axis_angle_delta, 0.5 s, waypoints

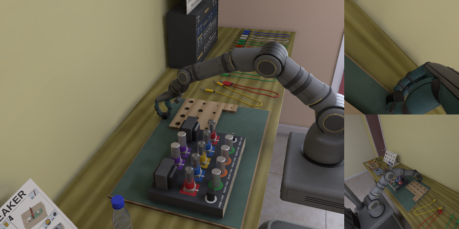R 658 -46 29, 0 0 -100, 100 -9 0, 19, tips 13 22 105, 18 52 106, 3 54 105. Base. Camera 194 988 781, 32 -77 -55, -94 -35 -5

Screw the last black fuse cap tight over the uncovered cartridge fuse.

position: 0.0 -0.1 0.0; gripper: 0.1; thumb: 0.1 1.0 -0.2; index: -0.1 -0.8 -0.2; middle: 0.0 -0.4 0.0
base: 0.0 0.0 0.0
